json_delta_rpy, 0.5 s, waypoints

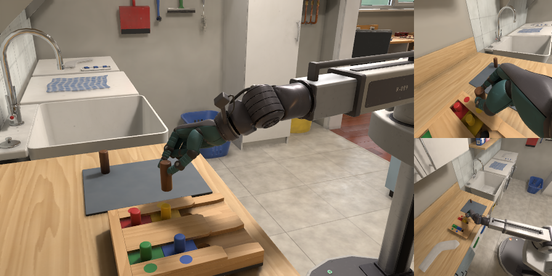R 800 143 1007, 66 33 -68, 45 -89 0, 3, tips 15 31 121, 15 64 122, 7 33 70, -8 29 64, -17 31 56. Base. Camera 874 807 1339, -21 -90 -38, -97 23 0

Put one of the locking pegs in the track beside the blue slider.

{"arm": {"position": {"x": -45.7, "y": 134.2, "z": -10.9}, "rotation": {"roll": 0.1, "pitch": 0.2, "yaw": 0.3}, "grip": 0.00, "thumb": {"thumb_x": 2.1, "thumb_y": 14.9, "thumb_z": -5.6}, "index": {"index_x": 2.6, "index_y": -15.6, "index_z": -4.3}, "middle": {"middle_x": 0.0, "middle_y": 0.0, "middle_z": -0.1}, "ring": {"ring_x": -0.3, "ring_y": 0.3, "ring_z": -1.5}, "little": {"little_x": 0.5, "little_y": 0.0, "little_z": 0.9}}, "base": {"forward": -0.1, "left": 0.0, "turn_left": 0.0}}
